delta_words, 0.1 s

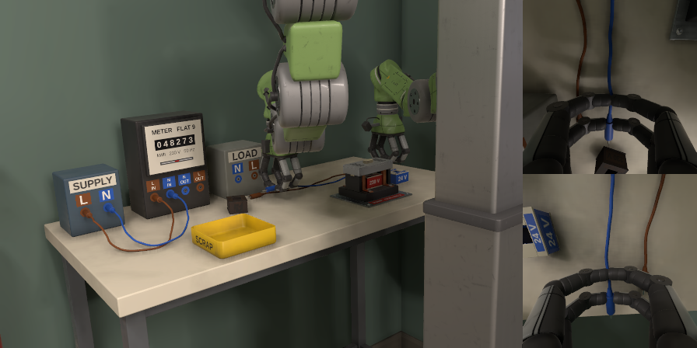R 347 346 1492, 0 100 0, -53 0 85, 0, tips 18 -6 129, 18 3 129, -18 10 129, -18 -11 129. L 30 347 1277, -1 100 -1, 57 0 -82, 0, tips 18 6 129, 18 -4 129, -18 -11 129, -18 10 129. Base. Camera 1218, -1 23 97, 100 6 0

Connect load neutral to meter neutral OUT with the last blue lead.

R up 12 near 1 tipaway 0t500519484i500470472m500470475r500530476 L up 12 away 1 tipaway 0t500480484i500529474m500530477r500471476 B500500500
